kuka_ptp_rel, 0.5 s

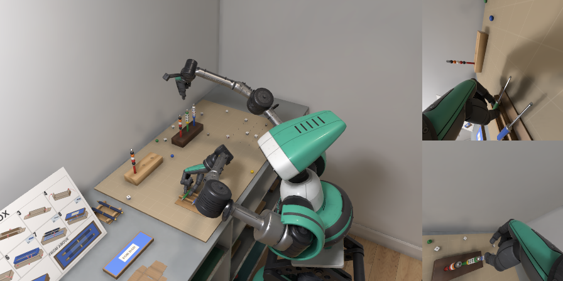R joints 149 28 -120 44 82 -92 55, 680 -400 254, 0 -11 -99, 60 -79 9, 12, tips 15 28 124, 15 66 126, 6 43 74, -10 40 66, -21 39 60. L joints 133 8 -104 102 67 -99 61, 528 -3 32, 15 62 -77, -97 26 2, 0, tips 15 -36 125, 16 -58 127, 6 -43 74, -10 -40 66, -22 -39 59. Torso joints 123. Base. Camera 158 1044 1092, 21 -78 -58, -97 -26 1

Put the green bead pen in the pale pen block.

R: PTP_REL {A1 -0.23, A2 0.03, A3 -0.04, A4 0.12, A5 0.00, A6 0.12, A7 0.15}
R: GRIP(11.5)
L: PTP_REL {A1 0.47, A2 1.47, A3 4.59, A4 -5.88, A5 2.07, A6 2.99, A7 -1.68}
L: GRIP(0.0)
L: SET_thumb({thumb_x 0.5, thumb_y -7.1, thumb_z -2.4})
L: SET_index({index_x 0.6, index_y 3.5, index_z -2.6})
L: SET_middle({middle_x 0.1, middle_y 0.1, middle_z -2.3})
L: SET_ring({ring_x 0.1, ring_y 0.2, ring_z -2.3})
L: SET_little({little_x 0.6, little_y 0.1, little_z -2.8})
SET_torso({t1 1.2})
